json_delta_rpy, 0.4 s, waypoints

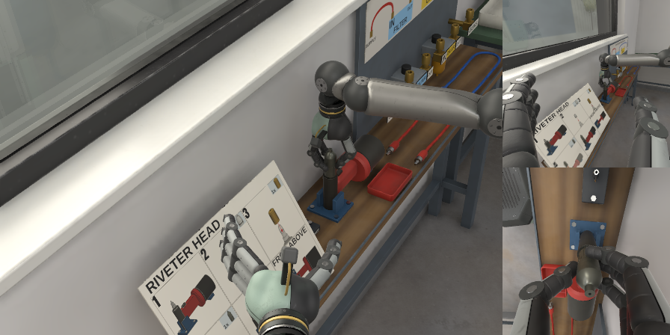R 597 -258 147, 1 -1 -100, 100 -3 1, 22, tips 0 -17 144, 23 8 142, 0 22 147, -23 7 142. L 464 334 484, 41 -91 -7, -90 -39 -21, 126, tips 0 76 145, 23 -74 147, 0 -74 147, -23 -74 147. Base. Camera 190 906 1127, 37 -69 -62, -91 -42 -8

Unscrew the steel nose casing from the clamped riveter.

{"right": {"position": {"x": 2.2, "y": -0.1, "z": 0.7}, "rotation": {"roll": -0.2, "pitch": 0.3, "yaw": 51.7}, "grip": 0.06, "thumb": {"thumb_x": 0.0, "thumb_y": 14.1, "thumb_z": -5.6}, "index": {"index_x": 0.0, "index_y": 1.0, "index_z": 1.1}, "middle": {"middle_x": 0.0, "middle_y": -14.8, "middle_z": -3.8}, "ring": {"ring_x": 0.0, "ring_y": 3.0, "ring_z": 1.2}}, "left": {"position": {"x": 0.8, "y": 0.2, "z": -0.3}}, "base": {"forward": 0.1, "left": -0.2, "turn_left": 0.0}}
